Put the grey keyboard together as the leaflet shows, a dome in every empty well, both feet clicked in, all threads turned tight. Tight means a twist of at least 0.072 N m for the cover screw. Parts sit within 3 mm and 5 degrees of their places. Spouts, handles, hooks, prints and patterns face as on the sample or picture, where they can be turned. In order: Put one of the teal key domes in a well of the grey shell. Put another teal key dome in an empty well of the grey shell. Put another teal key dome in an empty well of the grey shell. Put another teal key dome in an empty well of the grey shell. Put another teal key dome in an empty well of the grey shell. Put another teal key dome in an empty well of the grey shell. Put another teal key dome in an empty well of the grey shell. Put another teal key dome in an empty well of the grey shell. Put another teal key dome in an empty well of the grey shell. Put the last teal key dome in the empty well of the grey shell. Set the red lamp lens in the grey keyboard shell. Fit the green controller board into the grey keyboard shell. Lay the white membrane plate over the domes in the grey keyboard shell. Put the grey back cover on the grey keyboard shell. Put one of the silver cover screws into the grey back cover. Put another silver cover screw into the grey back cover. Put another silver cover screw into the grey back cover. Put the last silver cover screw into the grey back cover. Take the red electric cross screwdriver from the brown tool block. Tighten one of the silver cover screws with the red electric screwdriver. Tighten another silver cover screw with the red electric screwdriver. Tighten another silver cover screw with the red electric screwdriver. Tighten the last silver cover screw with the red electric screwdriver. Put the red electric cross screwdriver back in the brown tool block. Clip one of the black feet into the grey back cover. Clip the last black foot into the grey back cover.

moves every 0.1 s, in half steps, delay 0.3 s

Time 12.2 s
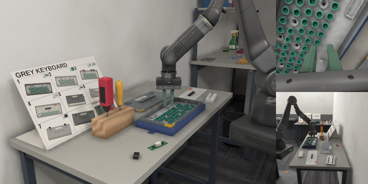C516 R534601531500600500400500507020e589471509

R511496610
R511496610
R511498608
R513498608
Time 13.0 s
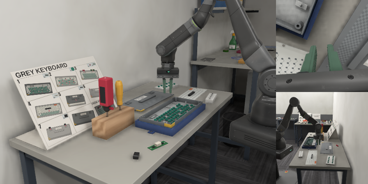C516 R538599574500600499400500507020e588475532

R511502608
R511502608
R511504606
R511508606
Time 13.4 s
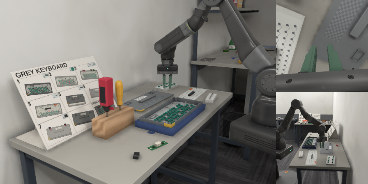C516 R540600601500600499400500507020e586481544

R509512606
R509518602
R509524580
R507528554
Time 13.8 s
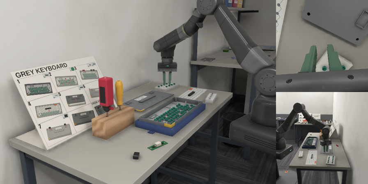C516 R542601624500600499400500507020e585489558

R502522526
R500514506
R502508498
R502506498
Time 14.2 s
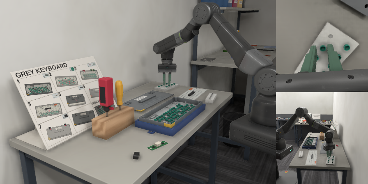C516 R544607639500600499400500507020e583500569

hold
R500500498
hold
hold
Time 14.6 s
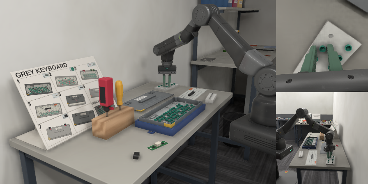C516 R544609640500600500400500507020e583502571

hold
hold
hold
R500498498
hold
hold
hold
R502498498500500500490
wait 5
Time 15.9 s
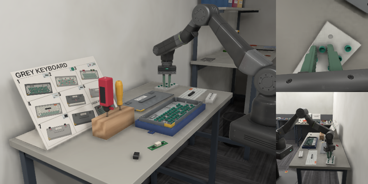C516 R544609639500600500400500507020e583502570

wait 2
R500492498
R500482496
R502464480
R501454458
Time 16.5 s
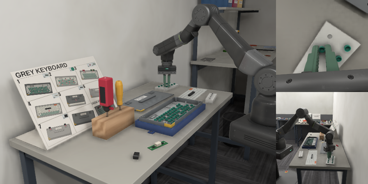C516 R544609639500600500400500507012e583502570

R501456430
R501466408
R501476394
R501484392
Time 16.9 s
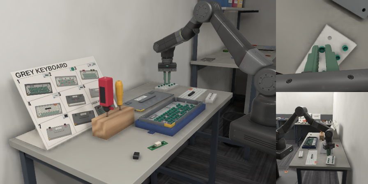C516 R544603635500600500400500507012e584496566

R501490392
R503492392
R503494390
R503496390
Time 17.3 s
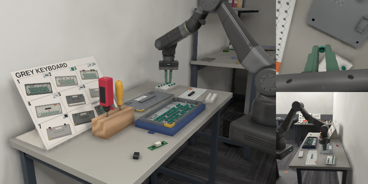C516 R544597614500600500400500507012e587485553

R501498392
R501500392
R503500392
R503502392
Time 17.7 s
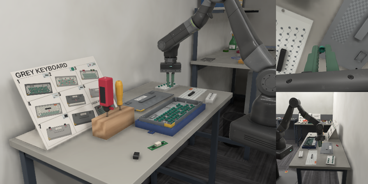C516 R544596591500600500400500507012e591476539

R503504392
R503506392
R503510394
R503516398
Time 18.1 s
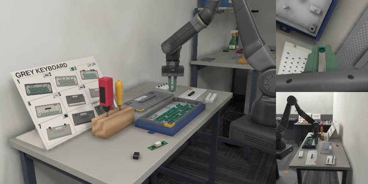C516 R544597568500600500400500507012e593471527

R501522420
R501526446
R502524474
R502516492
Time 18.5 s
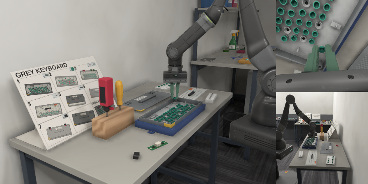C516 R544599546500600501400500507012e595469516

R502510500
R502508500
hold
hold
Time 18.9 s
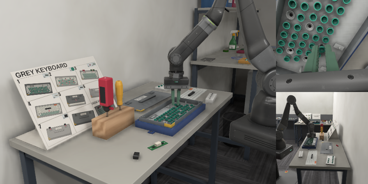C516 R544604538500600500400500507012e592470514

hold
hold
hold
R502500502
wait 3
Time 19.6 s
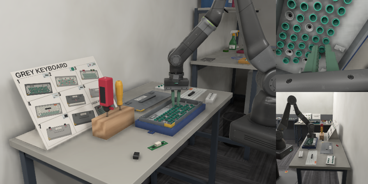C516 R544605538500600500400500507012e591470514

R502498500500500500508
hold
hold
hold
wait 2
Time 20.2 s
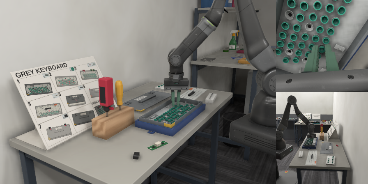C516 R544605538500600500400500507018e591471514

hold
hold
hold
hold
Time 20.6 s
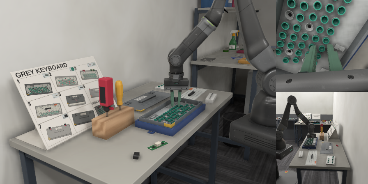C516 R544605538500600500400500507020e591471514

hold
R502492502
R502484506
R498478528
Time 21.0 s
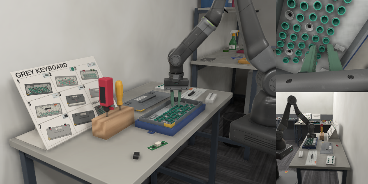C516 R544605538500600500400500507020e591471514

R495478554
R491484582
R491490598
R489494606
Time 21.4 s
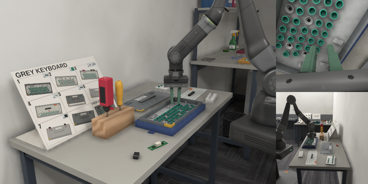C516 R544602542500600500400500507020e593470515

R487494608
R489496608
R489496606
R489498606
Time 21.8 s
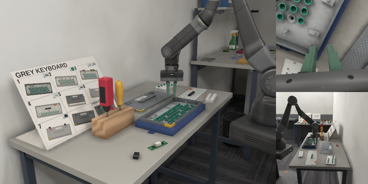C516 R541600563500600499400500507020e591472524

R487498606
R487498606
R489500604
R489502604
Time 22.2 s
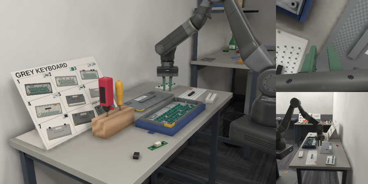C516 R538600586500600499400500507020e587477536

R489502604
R489504606
R489506606
R487512604
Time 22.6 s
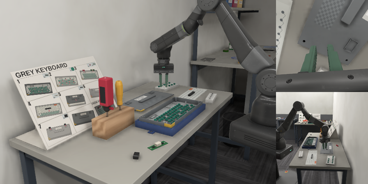C516 R535600609500600499400500507020e583486549

R489518598
R491526576
R495530550
R498522524
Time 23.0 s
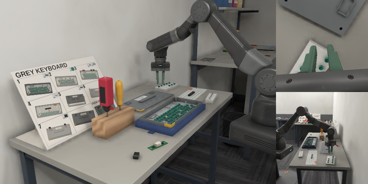C516 R533602632500600499400500507020e579498563

R500514508
R500508500
R500506498
R502502498
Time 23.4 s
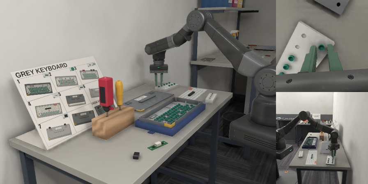C516 R531607641500600499400500507020e577508571

hold
hold
hold
hold
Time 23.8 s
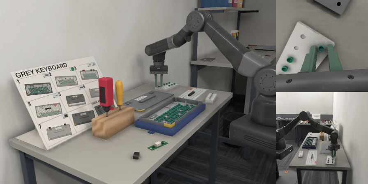C516 R531609641500600500400500507020e576509571

hold
R500498498
R500498496
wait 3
R504500498
R506500496500500500490
hold
hold
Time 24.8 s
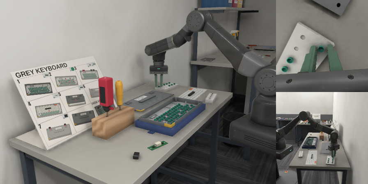C516 R531609641500600500400500507020e576508571

hold
hold
hold
hold
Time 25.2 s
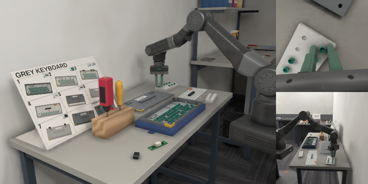C516 R532609641500600500400500507020e576508571

hold
R500490500
R500480496
R502466476
R501456452
R499456422
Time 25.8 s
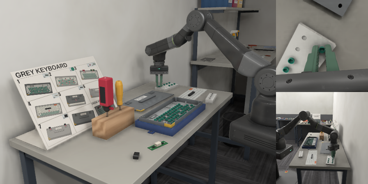C516 R532608641500600500400500507012e577508571

R499466400
R501476388
R501484386
R501490386
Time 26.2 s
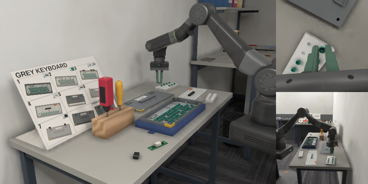C516 R532601632500600500400500507012e579499564

R499492386
R499492386
R501494386
R501496386
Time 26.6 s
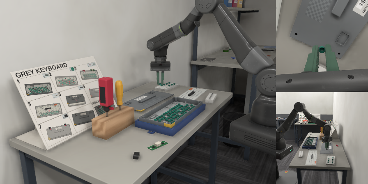C516 R531597608500600500400500507012e582486549

R501498386
R501498388
R501498388
R501500386
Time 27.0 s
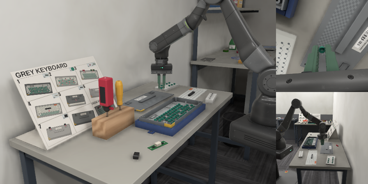C516 R531596583500600500400500507012e584479536

R501502386
R501502386
R501502388
R501504388
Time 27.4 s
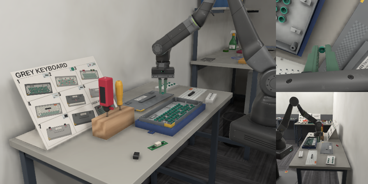C516 R531596559500600500400500507012e587474523

R501506388
R501510388
R501514392
R501522414
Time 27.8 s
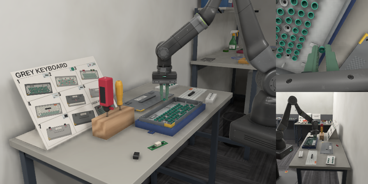C516 R530597535500600500400500507012e589471511

R501526440
R500522470
R502514490
R502510500
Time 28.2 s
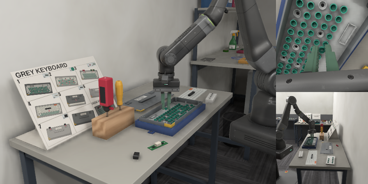C516 R530601513500600501400500507012e589471501

R502508502
hold
hold
hold
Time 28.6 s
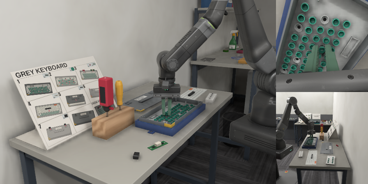C516 R530604509500600500400500507012e586473499

hold
hold
R502500502
hold
hold
hold
R502498502500500500508
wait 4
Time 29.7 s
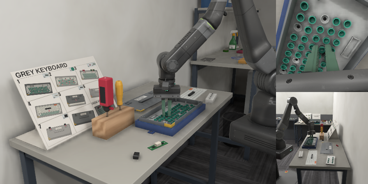C516 R530605509500600500400500507012e586473499

hold
hold
hold
hold
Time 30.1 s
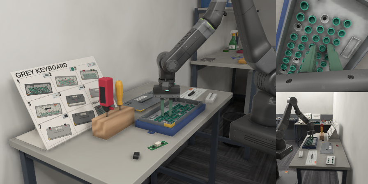C516 R530605509500600500400500507020e586473499

hold
R502492500
R502484504
R504480528
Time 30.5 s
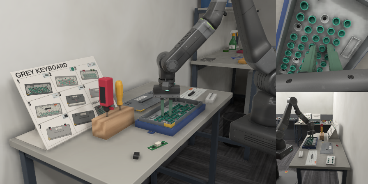C516 R530605509500600500400500507020e586473499

R509480556
R513484582
R515488598
R515492604
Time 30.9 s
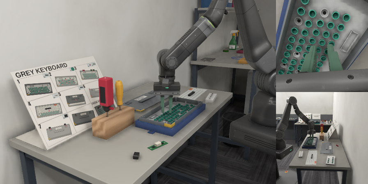C516 R530602513500600500400500507020e588472501

R515494606
R517496606
R517498606
R517498606
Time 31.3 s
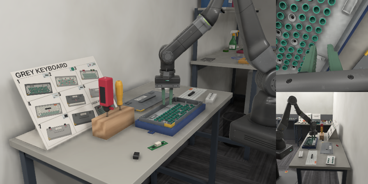C516 R533600534500600499400500507020e589471510

R515498606
R515498604
R517498604
R517498604
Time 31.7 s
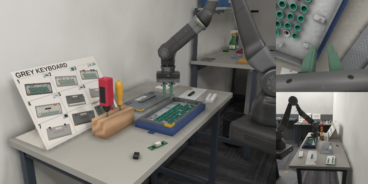C516 R537600556500600499400500507020e589472521

R517498606
R517500604
R515500604
R515500604
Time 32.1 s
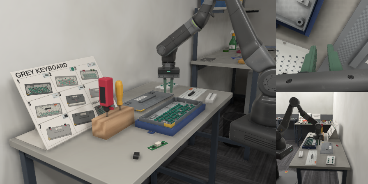C516 R540600579500600499400500507020e588475532

R517500604
R517502604
R515504604
R515506604
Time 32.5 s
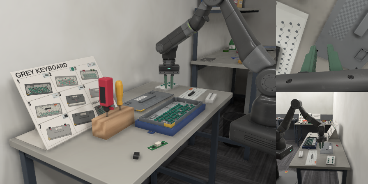C516 R543600601500600499400500507020e587481545

R515508604
R515512602
R515516598
R513522578
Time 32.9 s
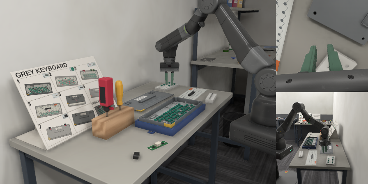C516 R546601624500600499400500507020e587488558

R509526552
R504522524
R502514506
R500508498
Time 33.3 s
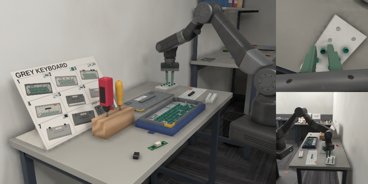C516 R549605643500600499400500507020e586499571

R500506498
hold
R502500498
hold
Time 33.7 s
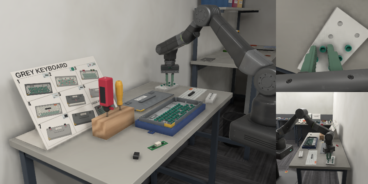C516 R549609644500600500400500507020e585502573

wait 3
R500498498
R500498496
hold
hold
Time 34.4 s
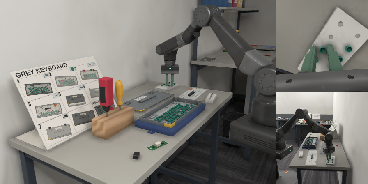C516 R549609644500600500400500507020e585503573

hold
R500498500
R498498502500500500490
hold
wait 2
